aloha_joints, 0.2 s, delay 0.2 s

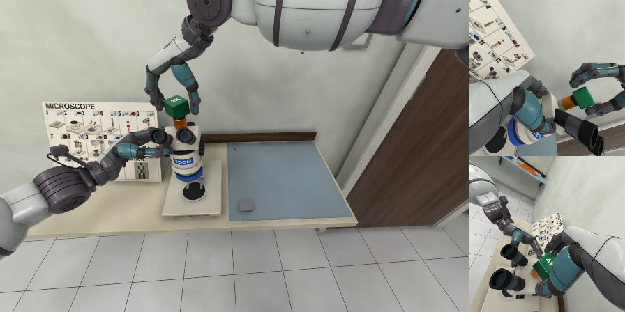R joints 135 27 -95 99 101 -53 3, 711 119 1098, 2 -1 -100, 37 93 0, 77, tips 21 9 153, 33 107 155, 9 107 154. L joints 59 69 -46 121 40 -1 122, 684 166 997, 16 -99 0, -98 -16 13, 74, tips 18 -20 156, 33 -111 157, 9 -118 154. Torso joints 397. Base. Head -3 43. Camera 231 -4 1353, 73 -4 -68, -5 -100 0
[1.023, 1.204, -0.809, 2.103, 0.691, -0.018, 2.137, 0.62, 0.018, -0.020, 0.156, 0.033, -0.111, 0.157, 0.009, -0.118, 0.154, 2.362, 0.479, -1.655, 1.724, 1.757, -0.929, 0.059, 0.65, 0.021, 0.009, 0.153, 0.033, 0.107, 0.155, 0.009, 0.107, 0.154, 0.397, 0.000, 0.000, 0.000, -0.053, 0.746]

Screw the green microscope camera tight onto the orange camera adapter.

[1.003, 1.194, -0.798, 2.096, 0.684, -0.017, 2.132, 0.50, 0.020, -0.036, 0.155, 0.032, -0.100, 0.158, 0.009, -0.118, 0.154, 2.200, 0.390, -1.481, 1.485, 2.089, -1.228, -0.765, 0.65, 0.021, 0.009, 0.153, 0.033, 0.107, 0.155, 0.009, 0.107, 0.154, 0.402, 0.000, 0.000, 0.000, -0.050, 0.747]
